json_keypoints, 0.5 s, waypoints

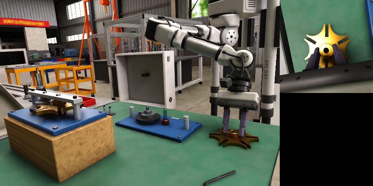R 570 315 825, 37 17 -91, 41 -91 0, 34. Base. Camera 1079 691 1091, -45 -87 -22, -88 47 -7
{"arm": {"points": [525.6, 294.6, 934.6, 559.3, 339.6, 825.2, 581.4, 289.9, 825.0]}, "base": [0.0, 0.0, 0.000]}

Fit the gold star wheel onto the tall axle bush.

{"arm": {"points": [527.8, 291.5, 953.1, 568.4, 321.0, 843.6, 576.6, 302.8, 843.6]}, "base": [-0.2, 0.1, 0.000]}
